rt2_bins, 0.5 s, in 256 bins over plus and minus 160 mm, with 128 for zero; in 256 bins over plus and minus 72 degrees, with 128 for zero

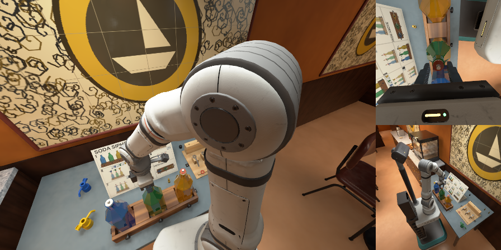R 315 206 1018, 0 0 -100, -99 -16 0, 41. Base. Camera 5 126 1578, 73 -21 -65, -28 -96 0

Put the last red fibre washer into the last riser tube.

0 139 118 151 128 128 128 160 128 128 128
